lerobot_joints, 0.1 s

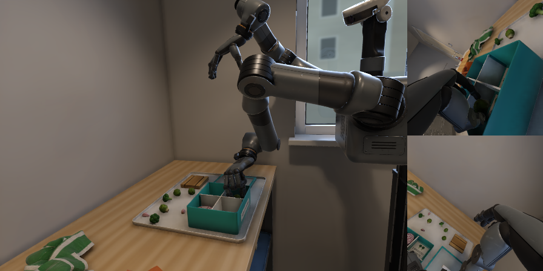R joints 115 42 -58 79 -99 102 -120, 504 52 477, 0 0 -100, 100 0 0, 96, tips 17 -13 122, 29 106 123, 6 107 125, -18 107 121. L joints 104 37 -118 119 85 -102 154, 457 165 64, -17 38 -91, -49 -83 -26, 15, tips 16 -24 123, 25 -66 125, 6 -45 64, -13 -42 56. Torso joints 670. Base. Camera 271 928 427, 35 -92 -19, -94 -35 -6
{"right_j1.pos": 115.0, "right_j2.pos": 42.3, "right_j3.pos": -58.2, "right_j4.pos": 78.8, "right_j5.pos": -98.6, "right_j6.pos": 102.2, "right_j7.pos": -119.9, "right_grip.pos": 100, "right_thumb_x.pos": 16.8, "right_thumb_y.pos": -12.7, "right_thumb_z.pos": 121.9, "right_index_x.pos": 29.1, "right_index_y.pos": 106.0, "right_index_z.pos": 123.5, "right_middle_x.pos": 5.6, "right_middle_y.pos": 107.0, "right_middle_z.pos": 124.6, "right_ring_x.pos": -18.0, "right_ring_y.pos": 106.8, "right_ring_z.pos": 121.1, "left_j1.pos": 103.9, "left_j2.pos": 37.1, "left_j3.pos": -117.6, "left_j4.pos": 119.4, "left_j5.pos": 85.3, "left_j6.pos": -102.2, "left_j7.pos": 153.7, "left_grip.pos": 16, "left_thumb_x.pos": 16.0, "left_thumb_y.pos": -23.7, "left_thumb_z.pos": 123.4, "left_index_x.pos": 25.2, "left_index_y.pos": -65.9, "left_index_z.pos": 124.6, "left_middle_x.pos": 5.6, "left_middle_y.pos": -45.1, "left_middle_z.pos": 63.7, "left_ring_x.pos": -13.5, "left_ring_y.pos": -41.9, "left_ring_z.pos": 56.4, "t1.pos": 669.5, "forward.pos": 0.0, "left.pos": 0.0, "turn_left.pos": 0.0}

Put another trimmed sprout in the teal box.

{"right_j1.pos": 114.9, "right_j2.pos": 42.3, "right_j3.pos": -58.3, "right_j4.pos": 78.9, "right_j5.pos": -98.6, "right_j6.pos": 102.1, "right_j7.pos": -119.8, "right_grip.pos": 100, "right_thumb_x.pos": 16.8, "right_thumb_y.pos": -12.7, "right_thumb_z.pos": 121.9, "right_index_x.pos": 29.1, "right_index_y.pos": 105.9, "right_index_z.pos": 123.5, "right_middle_x.pos": 5.6, "right_middle_y.pos": 107.0, "right_middle_z.pos": 124.6, "right_ring_x.pos": -18.0, "right_ring_y.pos": 106.8, "right_ring_z.pos": 121.1, "left_j1.pos": 111.7, "left_j2.pos": 38.8, "left_j3.pos": -118.0, "left_j4.pos": 120.5, "left_j5.pos": 90.4, "left_j6.pos": -99.8, "left_j7.pos": 150.4, "left_grip.pos": 19, "left_thumb_x.pos": 16.1, "left_thumb_y.pos": -22.2, "left_thumb_z.pos": 123.4, "left_index_x.pos": 25.2, "left_index_y.pos": -68.5, "left_index_z.pos": 124.6, "left_middle_x.pos": 5.6, "left_middle_y.pos": -44.6, "left_middle_z.pos": 65.7, "left_ring_x.pos": -13.5, "left_ring_y.pos": -41.4, "left_ring_z.pos": 57.8, "t1.pos": 670.5, "forward.pos": -0.1, "left.pos": 0.0, "turn_left.pos": 0.0}
